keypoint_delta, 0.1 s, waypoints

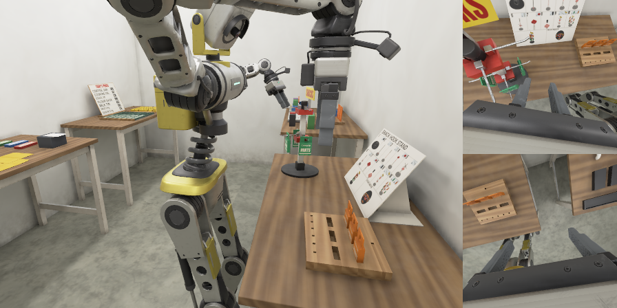R 163 112 478, 0 100 0, -25 0 -97, 110. L 253 182 1299, 47 83 -30, -55 1 -84, 36. Base. Camera 1277, 0 31 95, 100 1 0

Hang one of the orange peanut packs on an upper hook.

R501500500 L515540440481500489493501479 B500500500
